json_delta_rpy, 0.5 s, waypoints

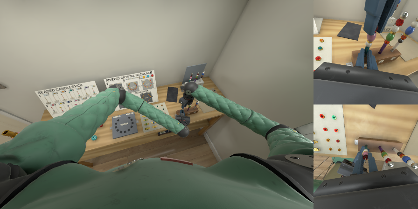R 583 -241 144, 0 0 -100, 52 -85 0, 15. L 576 -239 70, 92 -20 -33, -21 -98 0, 10. Base. Camera 134 -8 847, 56 -2 -83, -4 -100 0

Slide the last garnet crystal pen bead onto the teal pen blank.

{"right": {"position": {"x": 0.1, "y": 0.0, "z": 15.0}, "rotation": {"roll": 0.0, "pitch": 0.1, "yaw": 0.0}, "grip": 0.23}, "left": {"position": {"x": 0.2, "y": 0.3, "z": -1.4}, "rotation": {"roll": 0.0, "pitch": 0.3, "yaw": 0.0}, "grip": 0.00}}
